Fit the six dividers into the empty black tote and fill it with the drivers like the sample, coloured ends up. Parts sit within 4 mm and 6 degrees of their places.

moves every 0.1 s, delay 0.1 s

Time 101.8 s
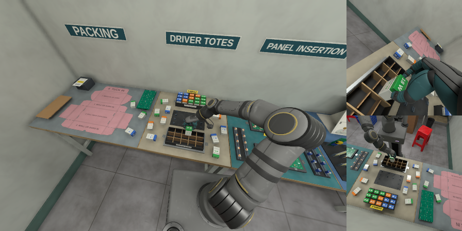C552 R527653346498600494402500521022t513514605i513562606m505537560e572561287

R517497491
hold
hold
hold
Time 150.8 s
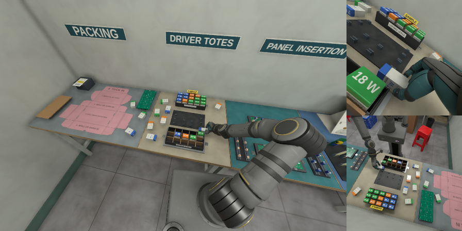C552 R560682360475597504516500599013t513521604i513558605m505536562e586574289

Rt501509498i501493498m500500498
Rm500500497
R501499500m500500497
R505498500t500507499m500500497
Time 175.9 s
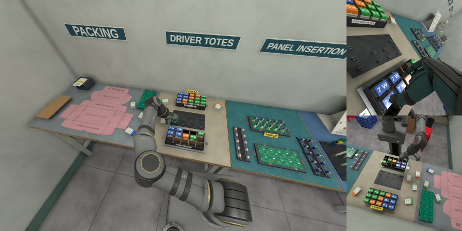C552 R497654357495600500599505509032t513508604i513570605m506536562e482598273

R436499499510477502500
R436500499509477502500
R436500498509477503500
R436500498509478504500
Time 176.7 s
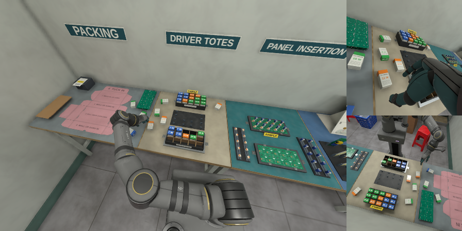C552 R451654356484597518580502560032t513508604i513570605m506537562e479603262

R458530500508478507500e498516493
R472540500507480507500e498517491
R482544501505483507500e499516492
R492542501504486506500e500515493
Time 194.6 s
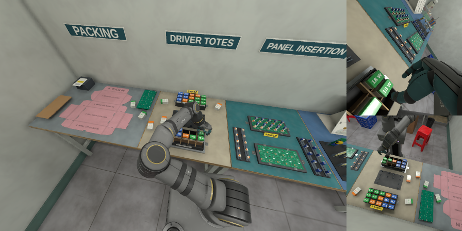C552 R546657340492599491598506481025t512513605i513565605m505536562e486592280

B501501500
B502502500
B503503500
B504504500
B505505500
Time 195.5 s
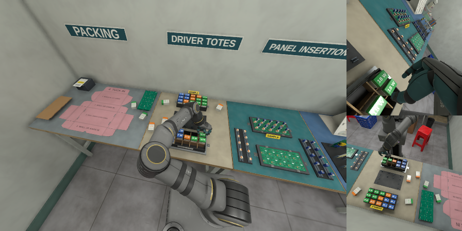C552 R546657340492599491598506481025t512513605i513565605m505536562e486592280

B507507500
B508508500
B508508500
B509508500
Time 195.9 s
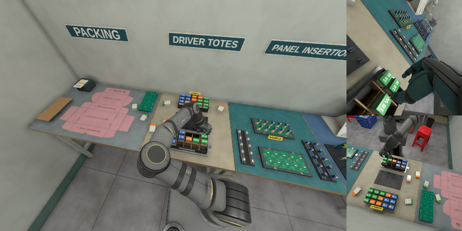C552 R546657340492599491598506481025t512513605i513565605m505536562e486592280

B508508500
B508508500
B508508500
B508508500
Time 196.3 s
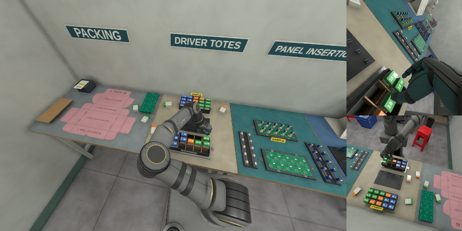C552 R546657340492599491598506481025t512513605i513565605m505536562e486592279

B508507500
B507507500
B507506500
B506506500
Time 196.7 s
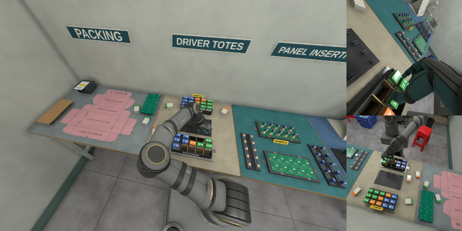C552 R546657340492599491598506481025t512513605i513565605m505536562e486592280

B505505500
B504505500
B504504500
B503503500
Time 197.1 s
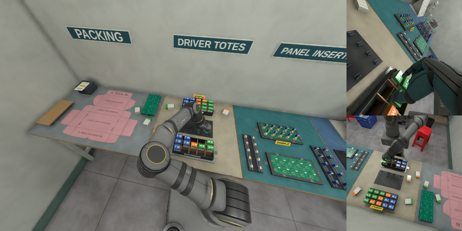C552 R546657340492599491598506481025t512513605i513565605m505536562e486592280

B502502500
hold
hold
hold
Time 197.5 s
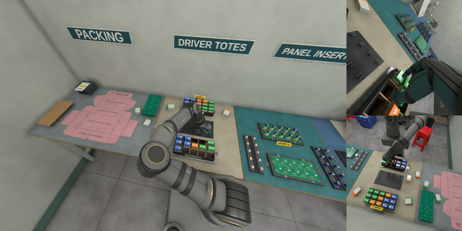C552 R546657340492599491598506481025t512513605i513565605m505536562e486592280

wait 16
B501506500
B502520500
B503537500
B504547500
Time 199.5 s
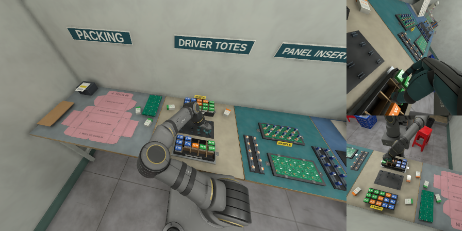C552 R545657340491599492598507481025t512513605i513565605m505536562e484592280

B504547500
B503538500
B502522500
B503508500
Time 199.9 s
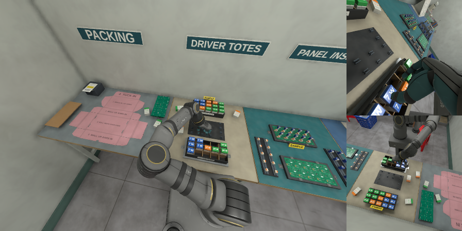C552 R546657340492599491598506481025t512513605i513565605m505536562e487592279

B508503500
B510503500
hold
B503501500
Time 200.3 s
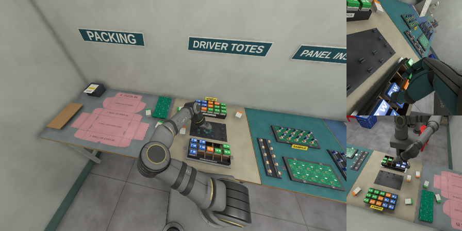C552 R546657340492599492598507481025t512513605i513565605m505536562e486592280

B501501500
B502501500
B503502500
B505502500
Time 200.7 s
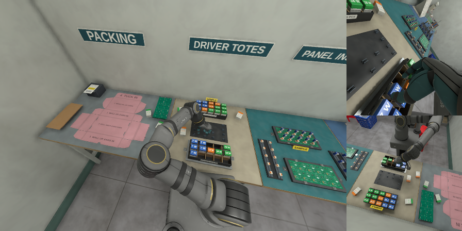C552 R546657340492599492598506481025t512513605i513565605m505536562e486592280

B506503500
B506503500
B507504500
B508504500
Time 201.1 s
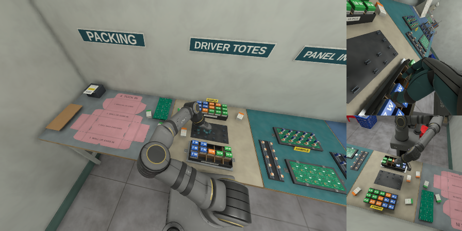C552 R546657340492599491598506481025t512513605i513565605m505536562e486592279

B509504500
B509504500
B509504500
B509504500
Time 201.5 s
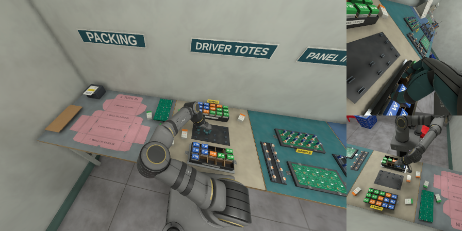C552 R546657340492599491598506481025t512513605i513565605m505536562e486592280

B510505500
B511505500
B511505500
B510505500
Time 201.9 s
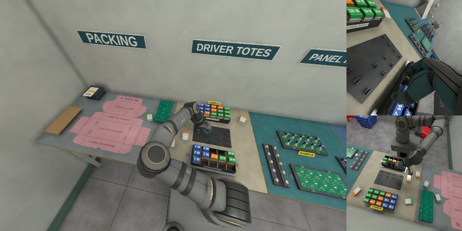C552 R546657340492599492598506481025t512513605i513565605m505536562e486592280

B510505500
B510505500
B510505500
B510505500
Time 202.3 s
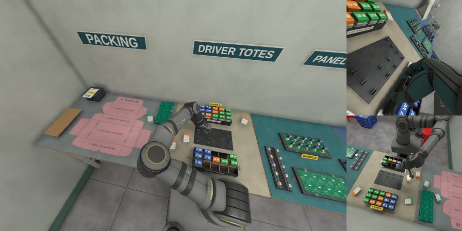C552 R546657340492599491598506481025t512513605i513565605m505536562e486592280

B509504500
B508504500
B508503500
B507503500
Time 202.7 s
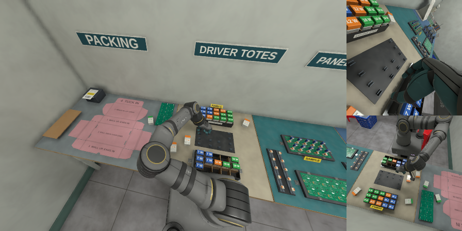C552 R546657340492599491598506481025t512513605i513565605m505536562e486592279

B506503500
B505503500
B505502500
B504502500
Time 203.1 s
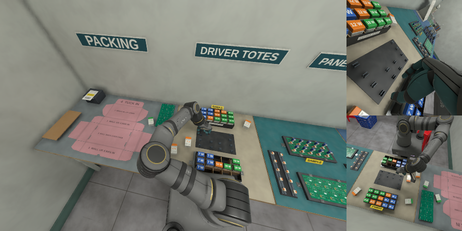C552 R546657340492599491598506481025t512513605i513565605m505536562e486592280

hold
B501501500
hold
hold
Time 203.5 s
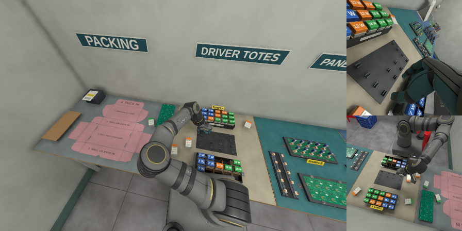C552 R546657340492599491598506481025t512513605i513565605m505536562e486592280

B501500500
hold
B502500500
B502501500
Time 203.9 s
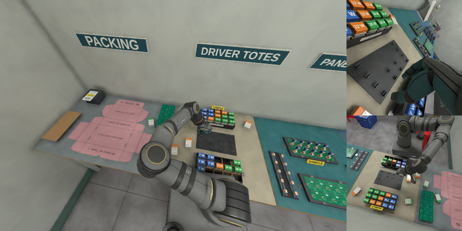C552 R546657340492599491598506481025t512513605i513565605m505536562e486592279

hold
B502501500
B503501500
B503502500
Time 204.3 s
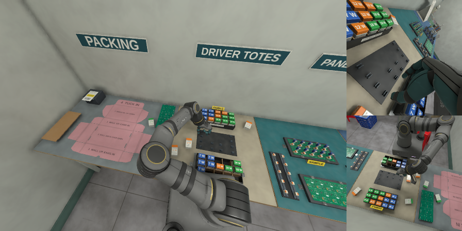C552 R546657340492599492598506481025t512513605i513565605m505536562e486592280

B503502500
B503502500
B504502500
B504502500
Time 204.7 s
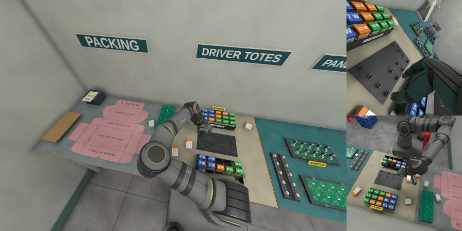C552 R546657340492599491598506481025t512513605i513565605m505536562e486592279

B505502500
B505502500
B505502500
B504502500
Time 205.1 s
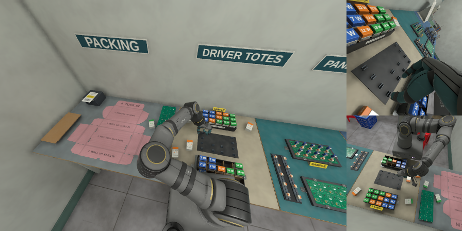C552 R546657340492599491598506481025t512513605i513565605m505536562e486592279

B505502500
B505502500
B505503500
B505503500
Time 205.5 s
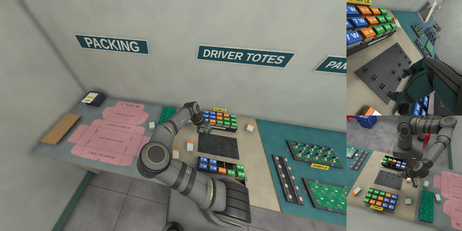C552 R546657340492599491598506481025t512513605i513565605m505536562e486592279

B506503500
B506502500
B505502500
B505502500
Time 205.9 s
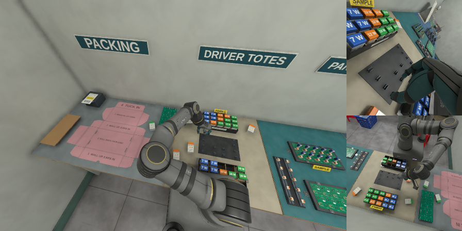C552 R546657340492599491598506481025t512513605i513565605m505536562e486592279

B505503500
B505503500
B505503500
B505502500
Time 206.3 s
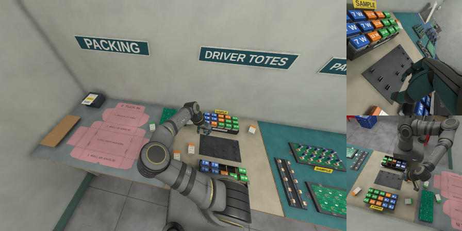C552 R546657340492599491598506481025t512513605i513565605m505536562e486592279

B505502500
B505502500
B505502500
B504502500
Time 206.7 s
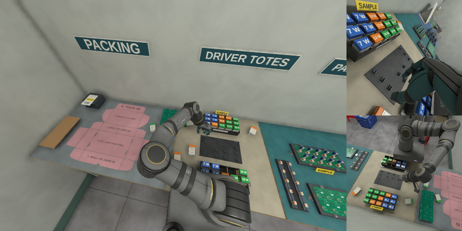C552 R546657340492599491598506481025t512513605i513565605m505536562e486592279

B504502500
B504502500
B504502500
B503502500
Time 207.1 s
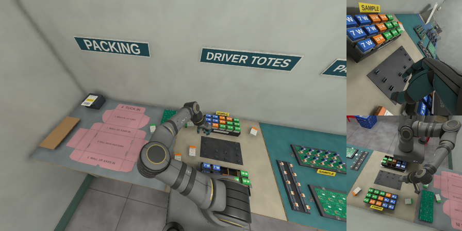C552 R546657340492599491598506481025t512513605i513565605m505536562e486592279

B502501500
B502501500
B502501500
B502501500
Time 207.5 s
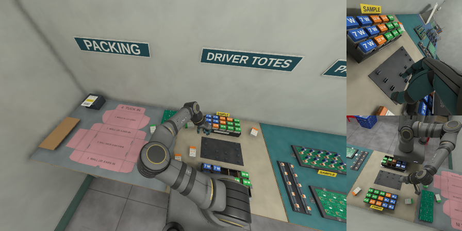C552 R546657340492599492598506481025t512513605i513565605m505536562e486592280

B502501500
hold
hold
hold
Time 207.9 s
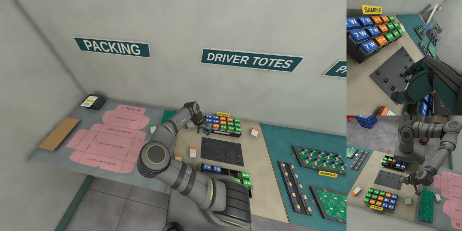C552 R546657340492599491598506481025t512513605i513565605m505536562e486592279

hold
B501500500
hold
hold
hold
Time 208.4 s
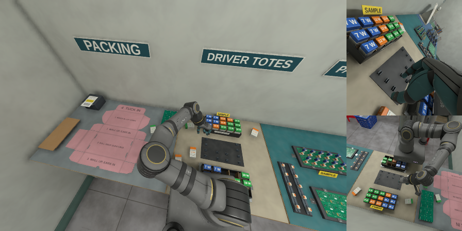C552 R546657340492599491598506481025t512513605i513565605m505536562e486592279

R511501502501501500500t500499500i500502500
R523502505502502499500t500495500i500505500
R540504508504504499500
R552504510505505498500
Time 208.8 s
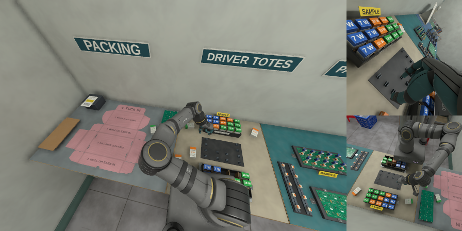C552 R550657341492599493598506480028t512511605i513568605m505536562e487592281

R560505512506506498500
R563505512506506497500e523507537
R563506513507507497500e526508537
R562506513507506497500e529509536
